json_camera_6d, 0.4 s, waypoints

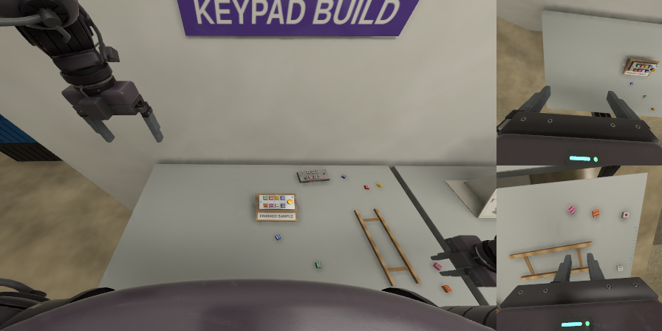R 587 303 501, 0 62 78, -1 78 -62, 30. L -276 -70 397, 0 63 78, 100 0 0, 110. Base. Head 0 51. Camera 698, 0 -62 -78
{"right": {"position": [0.587, 0.303, 0.501], "rotation": [1.000, 0.005, -0.006, -0.007, 0.785, -0.620], "gripper": 0.030}, "left": {"position": [-0.276, -0.070, 0.397], "rotation": [0.001, -0.781, 0.625, 1.000, 0.000, -0.001], "gripper": 0.110}, "base": [0.000, 0.000, 0.000], "head": [0.001, 0.896]}

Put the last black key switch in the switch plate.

{"right": {"position": [0.621, 0.342, 0.469], "rotation": [1.000, 0.017, -0.012, -0.020, 0.784, -0.620], "gripper": 0.030}, "left": {"position": [-0.275, -0.071, 0.397], "rotation": [0.001, -0.781, 0.625, 1.000, -0.001, -0.002], "gripper": 0.110}, "base": [0.000, 0.000, 0.000], "head": [0.001, 0.896]}
